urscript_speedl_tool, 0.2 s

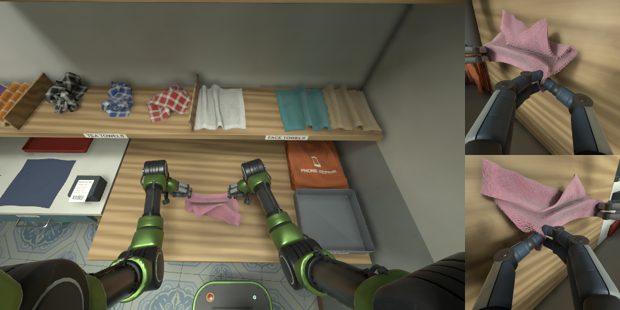R 0 899 415, -60 80 3, -80 -60 3, 0, tips 0 -8 146, 12 6 147, -12 6 148. L -207 899 417, 59 80 3, -80 60 -3, 0, tips 0 8 144, 12 -6 146, -12 -9 147. Base. Head 0 54. Camera 1002, 0 82 58, 100 0 0

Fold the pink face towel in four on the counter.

speedl(in_tool([0.014, 0.035, -0.143, -0.33, -0.05, 0.04]), a=5) # right
rq_move(254) # right
set_thumb([0.000, 0.028, -0.020]) # right
set_index([0.000, -0.023, -0.016]) # right
set_middle([0.000, -0.019, -0.014]) # right
speedl(in_tool([0.019, -0.126, -0.070, 0.33, -0.01, -0.07]), a=5) # left
rq_move(255) # left
set_thumb([0.000, 0.000, 0.000]) # left
set_index([0.000, 0.000, 0.000]) # left
set_middle([0.000, 0.000, 0.000]) # left
set_base([0.000, 0.000, 0.00])
set_head([0.00, 0.00])
